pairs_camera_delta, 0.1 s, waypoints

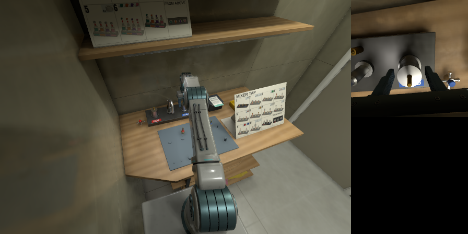R 66 -95 1051, -1 70 72, 96 -20 21, 62. Base. Head -17 46. Camera 772, 0 -70 -72

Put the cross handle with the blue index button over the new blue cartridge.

position x=+0 y=-9 z=-10 rotation rx=-0.3 ry=+0.7 rz=+0.4 | base forward=+0 left=+0 turn_left=+0.0
